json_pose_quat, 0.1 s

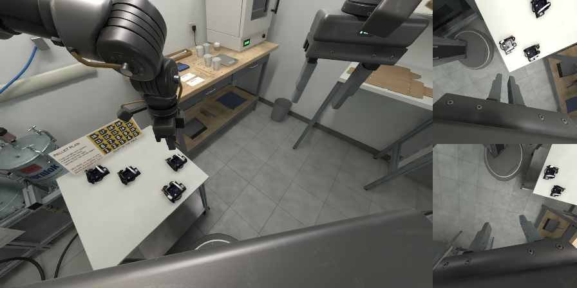R 330 -241 1306, 0 0 -100, 42 91 0, 62. L 425 75 1118, 0 9 -100, 100 -1 0, 14. Base. Head -10 51. Camera 125 -14 1466, 62 -10 -78, -17 -99 0
{"right": {"position": [0.330, -0.241, 1.306], "rotation": [0.001, -0.215, -0.977, 0.000], "gripper": 0.062}, "left": {"position": [0.425, 0.075, 1.118], "rotation": [0.031, -0.712, -0.701, -0.029], "gripper": 0.014}, "base": [0.000, 0.000, 0.000], "head": [-0.166, 0.895]}

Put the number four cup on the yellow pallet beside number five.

{"right": {"position": [0.330, -0.239, 1.306], "rotation": [0.001, -0.215, -0.977, 0.001]}, "left": {"position": [0.425, 0.076, 1.118], "rotation": [0.030, -0.712, -0.701, -0.029]}, "base": [0.000, 0.000, -0.040], "head": [-0.168, 0.894]}
